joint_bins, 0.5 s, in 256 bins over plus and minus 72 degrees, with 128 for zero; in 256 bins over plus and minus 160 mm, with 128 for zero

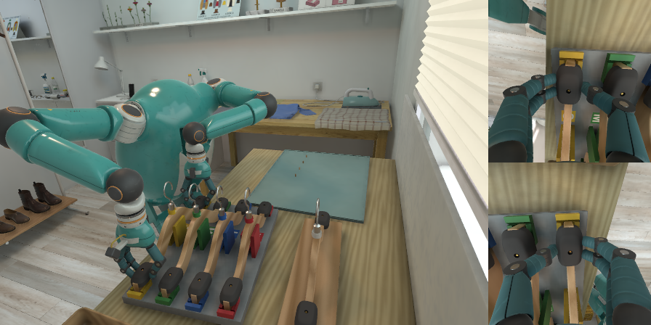R joints 78 107 -75 107 -79 71 0, 384 -486 61, -6 -1 -100, -95 -32 6, 32, tips 0 -25 144, 12 25 146, -12 24 146. L joints 112 9 -79 97 -92 82 129, 285 -171 60, -3 -5 -100, 96 29 -4, 32, tips 0 24 144, 12 -25 146, -12 -25 146. Torso joints 425. Base. Camera 917 -783 563, -53 75 -40, 83 56 -7

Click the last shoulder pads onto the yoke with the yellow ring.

127 127 127 127 127 126 128 34 128 129 127 128 130 129 128 129 129 128 127 127 127 127 127 128 34 128 128 128 128 127 129 128 128 128 127 128 128 128
